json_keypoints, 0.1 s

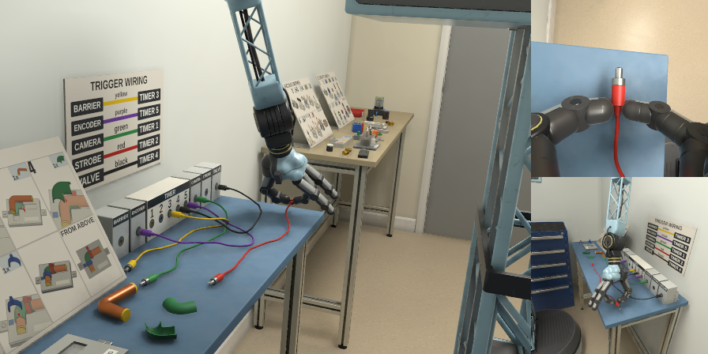R 405 -528 897, -12 -47 -88, -99 2 12, 8, tips 0 -18 157, 30 110 168, 0 13 160, -30 111 167. Camera 48 921 1350, 28 -93 -25, -95 -30 6
{"arm": {"points": [419.0, -471.7, 1002.2, 418.8, -528.0, 895.3, 391.3, -527.5, 898.7], "thumb": [0.0, -18.2, 157.5], "index": [30.3, 109.9, 168.5], "middle": [0.0, 12.8, 159.7], "ring": [-30.3, 110.7, 167.5]}}

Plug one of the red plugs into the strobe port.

{"arm": {"points": [420.6, -470.8, 1008.4, 417.5, -527.1, 902.0, 397.6, -527.1, 904.5], "thumb": [0.0, -15.9, 156.4], "index": [30.3, 110.3, 168.1], "middle": [0.0, 9.8, 158.5], "ring": [-30.3, 110.8, 167.3]}}
